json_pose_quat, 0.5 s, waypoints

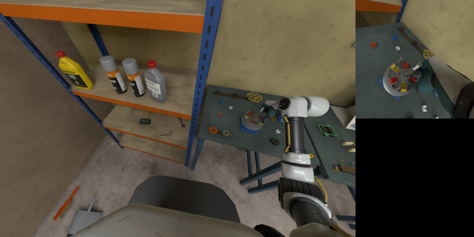R 552 -382 91, 0 5 -100, 99 14 1, 3, tips 16 33 124, 16 57 125, 7 45 63, -10 42 56, -22 42 51. Base. Head 9 51. Camera 80 7 604, 60 10 -79, 15 -99 -1
{"arm": {"position": [0.552, -0.382, 0.091], "rotation": [0.017, -0.655, -0.755, -0.021], "gripper": 0.003, "thumb": [0.016, 0.033, 0.124], "index": [0.016, 0.057, 0.125], "middle": [0.007, 0.045, 0.063], "ring": [-0.010, 0.042, 0.056], "little": [-0.022, 0.042, 0.051]}, "base": [0.000, 0.000, 0.000], "head": [0.154, 0.885]}

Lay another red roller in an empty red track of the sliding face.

{"arm": {"position": [0.569, -0.373, 0.092], "rotation": [0.023, -0.375, -0.927, -0.020], "gripper": 0.000, "thumb": [0.016, 0.043, 0.121], "index": [0.018, 0.047, 0.122], "ring": [-0.010, 0.043, 0.056], "little": [-0.021, 0.042, 0.051]}}
